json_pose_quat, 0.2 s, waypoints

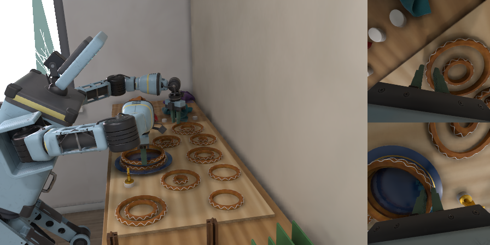R 437 -88 63, 0 0 -100, 0 -100 0, 14. L 641 432 44, 0 0 -100, 65 -76 0, 24. Base. Camera 410 -1366 652, 14 94 -32, 99 -16 -4
{"right": {"position": [0.437, -0.088, 0.063], "rotation": [0.001, 1.000, -0.002, 0.000], "gripper": 0.014}, "left": {"position": [0.641, 0.432, 0.044], "rotation": [0.001, -0.937, -0.348, 0.000], "gripper": 0.024}, "base": [0.000, 0.000, 0.000]}

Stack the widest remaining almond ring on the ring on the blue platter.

{"right": {"position": [0.437, -0.087, 0.054], "rotation": [0.000, 1.000, -0.002, 0.001], "gripper": 0.010}, "left": {"position": [0.642, 0.431, 0.030], "rotation": [0.001, -0.938, -0.346, 0.000]}}
